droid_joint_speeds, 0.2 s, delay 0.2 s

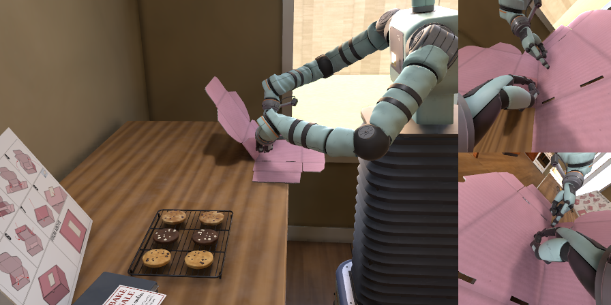R joints 53 36 -56 86 95 -64 -14, 483 -51 809, -1 0 -100, 20 98 0, 0, tips 28 66 79, 25 93 102, 4 33 53. L joints 37 40 -35 89 95 -61 -25, 506 118 818, 8 -19 -98, -37 91 -20, 0, tips 28 -65 80, 25 -93 102, 4 -34 54. Torso joints 255. Base. Camera 423 1488 1378, 13 -92 -37, -99 -12 -3

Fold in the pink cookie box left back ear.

[0.00, 0.00, 0.00, -0.01, 0.01, 0.00, -0.01, 0.99, 0.000, 0.000, 0.000, -0.002, -0.006, 0.000, 0.000, 0.000, 0.000, -0.59, 0.37, 0.29, 0.59, 0.22, 0.21, -0.25, 1.00, 0.000, 0.000, 0.000, 0.000, 0.000, 0.000, 0.000, 0.000, 0.000, 0.000, 0.000, 0.000, 0.00]
